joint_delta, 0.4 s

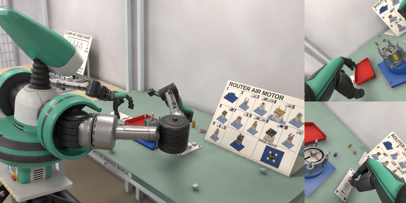R joints 92 46 -82 100 59 -68 48, 594 -131 104, 1 -1 -100, 98 17 0, 0, tips 15 37 125, 17 51 125, 6 43 66, -10 41 59, -22 40 54. L joints 84 58 -81 133 26 -84 82, 508 146 121, 34 4 -94, -93 -9 -34, 68, tips 15 -5 125, 24 -88 126, 6 -88 126, -10 -40 66, -21 -39 59. Torso joints 229. Base. Camera -395 -1069 722, 62 70 -34, 75 -66 1

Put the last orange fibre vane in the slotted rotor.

R507472562456723554108501t501508498i500499499m500500500r500500500l500500500 Lt500500500i500500500m500500500r500500500l500500500 B500500500
